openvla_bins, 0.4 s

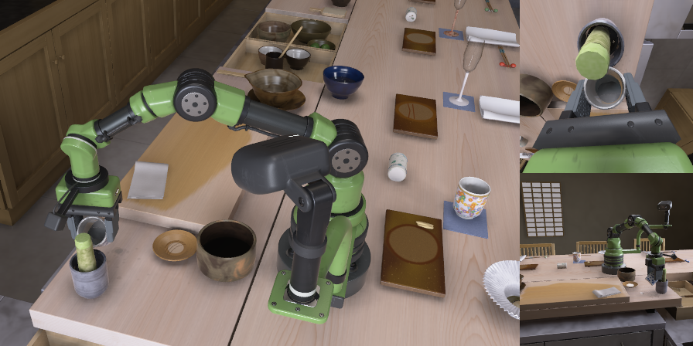R -293 100 974, -5 83 56, -100 -8 3, 52. Camera 1683, 6 -81 -58

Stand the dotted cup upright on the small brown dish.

129 124 143 64 123 131 114
